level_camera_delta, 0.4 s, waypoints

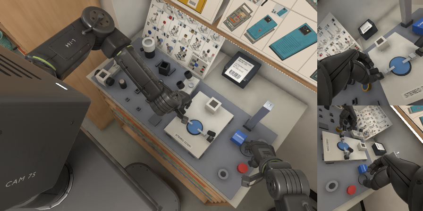R 256 713 141, 0 100 0, 4 0 100, 23, tips 12 22 104, 18 58 105, 3 58 105, -10 58 102, -23 60 92. L 56 777 339, 0 100 -9, -62 -7 -78, 26, tips 12 -20 105, 20 -58 105, 5 -57 106, -9 -36 48, -19 -35 44. Base. Camera 883, -4 91 42, 100 5 0

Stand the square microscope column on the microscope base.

R500500500500500500501t500500500m500500500r500500500l500500500 L528466502497501491525t500512500i500487500m500487500r500501505l501503504 B500500500
